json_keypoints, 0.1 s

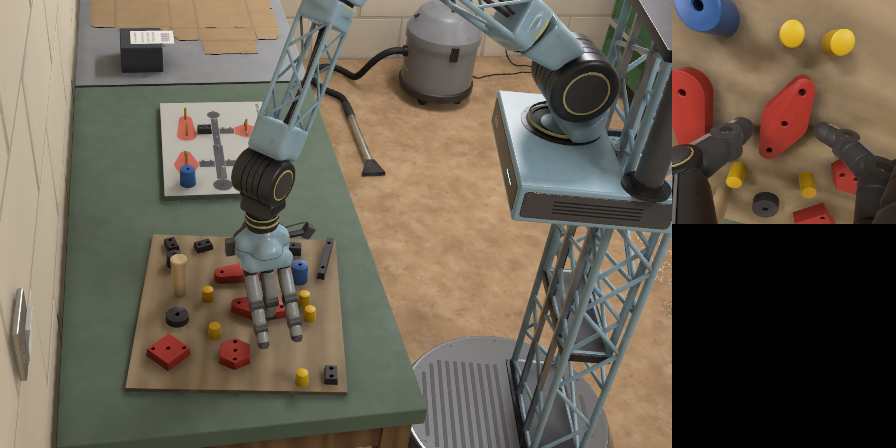R 626 313 905, 0 -1 -100, -39 92 -1, 63, tips 0 -44 176, 30 124 157, 0 42 178, -30 123 159. Base. Camera 540 1535 2031, -3 -79 -61, -100 -3 9
{"arm": {"points": [626.1, 313.7, 1025.4, 642.1, 274.5, 905.6, 609.3, 351.1, 905.1], "thumb": [0.0, -44.3, 175.8], "index": [30.3, 124.3, 157.2], "middle": [0.0, 42.3, 178.1], "ring": [-30.3, 122.8, 158.8]}, "base": [0.0, 0.0, 0.000]}

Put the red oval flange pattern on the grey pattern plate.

{"arm": {"points": [625.7, 314.0, 1015.1, 640.7, 277.6, 895.3, 610.2, 348.7, 894.8], "thumb": [0.0, -40.8, 175.3], "index": [30.3, 122.3, 158.8], "middle": [0.0, 37.7, 177.6], "ring": [-30.3, 123.2, 158.3]}, "base": [0.2, 0.0, 0.000]}
